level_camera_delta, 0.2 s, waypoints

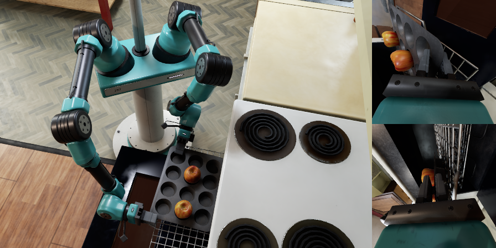R -108 1338 471, 97 7 -23, -6 100 4, 12. L -8 1338 794, -27 60 -75, 5 79 61, 21. Camera 1987, 1 82 58, 100 -2 0

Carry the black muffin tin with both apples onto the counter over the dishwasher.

R500500500500500500489 L500500501504500503479
